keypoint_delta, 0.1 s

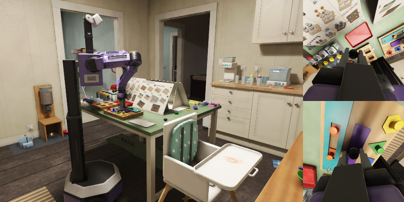R -257 430 1656, 0 100 0, -26 0 -96, 39. L -285 188 2046, 0 100 0, 3 0 -100, 29. Base. Camera 504, 0 22 97, 100 0 0

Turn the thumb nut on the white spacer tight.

R499500500500500505502500494 L500500500499500508500500492 B500500500
